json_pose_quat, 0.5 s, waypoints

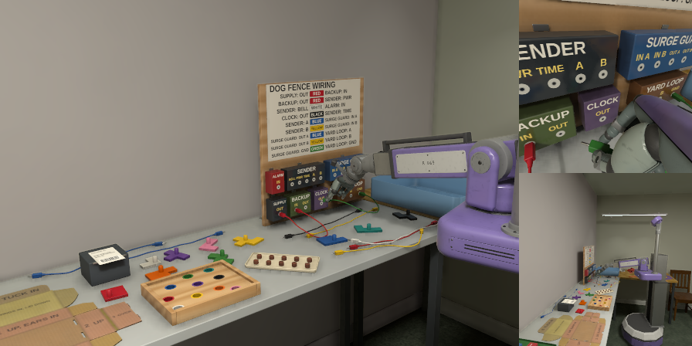R 717 -201 99, 46 31 -83, 53 -85 -3, 0, tips 15 39 122, 16 62 122, 6 33 73, -8 29 67, -17 31 59. Base. Camera -271 1321 626, 64 -73 -22, -75 -66 -3
{"arm": {"position": [0.717, -0.201, 0.099], "rotation": [0.093, -0.921, -0.259, -0.275], "gripper": 0.000, "thumb": [0.015, 0.039, 0.122], "index": [0.016, 0.062, 0.122], "middle": [0.006, 0.033, 0.073], "ring": [-0.008, 0.029, 0.067], "little": [-0.017, 0.031, 0.059]}, "base": [0.000, 0.000, 0.000]}

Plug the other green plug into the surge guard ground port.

{"arm": {"position": [0.680, -0.300, 0.171], "rotation": [0.043, -0.952, -0.094, -0.289], "thumb": [0.018, 0.054, 0.115], "index": [0.018, 0.047, 0.118], "middle": [0.006, 0.033, 0.071], "ring": [-0.008, 0.029, 0.063], "little": [-0.016, 0.031, 0.059]}}
